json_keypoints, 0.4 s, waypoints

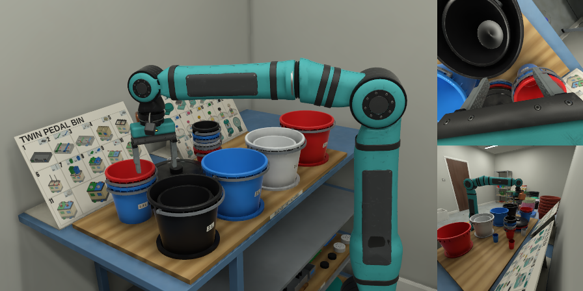R 583 234 214, -1 0 -100, 58 82 0, 86. Camera -248 1043 722, 56 -74 -37, -80 -59 -4
{"arm": {"points": [583.8, 233.7, 334.1, 552.6, 191.0, 214.0, 613.8, 277.6, 214.1]}}

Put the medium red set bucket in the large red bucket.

{"arm": {"points": [689.2, 226.4, 334.7, 659.8, 181.5, 214.9, 718.0, 270.6, 214.5]}}
